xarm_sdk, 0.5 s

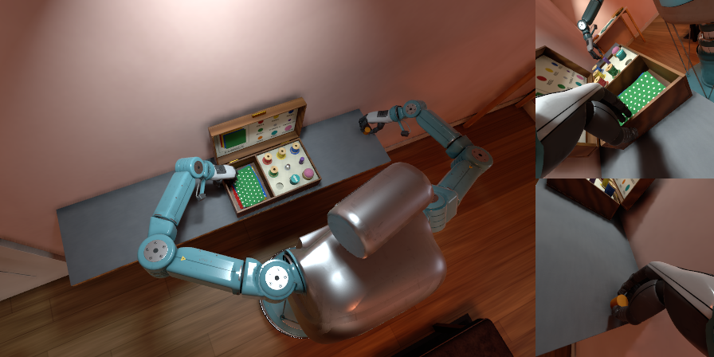R 501 -427 26, 0 0 -100, 68 74 0, 19, tips 15 29 124, 21 63 125, 4 63 125. L 477 234 66, 1 0 -100, -2 100 0, 23, tips 15 -28 124, 21 -66 126, 4 -66 126. Base. Camera 69 347 1136, 32 -23 -92, -40 -91 9
right.set_servo_cartesian([500.6, -427.4, 25.6, -180.0, 0.3, 137.5])
right.set_gripper_position(171)
right.move_thumb(15.3, 28.9, 123.7)
right.move_index(21.0, 63.2, 125.2)
right.move_middle(3.6, 63.2, 124.9)
left.set_servo_cartesian([476.9, 233.8, 66.5, -180.0, 0.3, -178.8])
left.set_gripper_position(202)
left.move_thumb(15.3, -28.0, 124.4)
left.move_index(21.0, -65.6, 125.9)
left.move_middle(3.6, -65.9, 125.6)
base.move(0.0, 0.0, 0.0)

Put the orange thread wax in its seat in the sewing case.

right.set_servo_cartesian([499.0, -424.8, 37.1, -180.0, 0.1, 137.6])
right.set_gripper_position(40)
right.move_thumb(16.2, 37.8, 121.4)
right.move_index(20.9, 57.6, 124.0)
right.move_middle(4.2, 59.9, 124.4)
left.set_servo_cartesian([476.9, 233.8, 66.2, -180.0, 0.3, -178.8])
left.set_gripper_position(201)
left.move_thumb(15.3, -27.2, 124.4)
left.move_index(21.0, -65.6, 126.0)
left.move_middle(3.6, -66.0, 125.6)
